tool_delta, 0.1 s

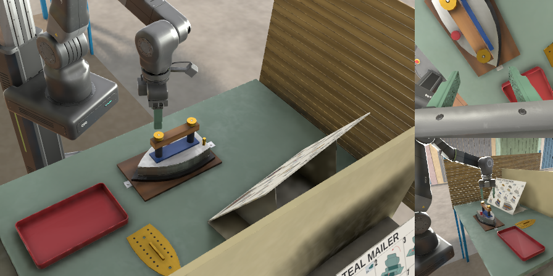R -75 815 914, 0 100 0, 18 0 -98, 70. Base. Camera 1036, 5 70 71, 100 -7 0

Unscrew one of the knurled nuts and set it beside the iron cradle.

R504500523500500535472
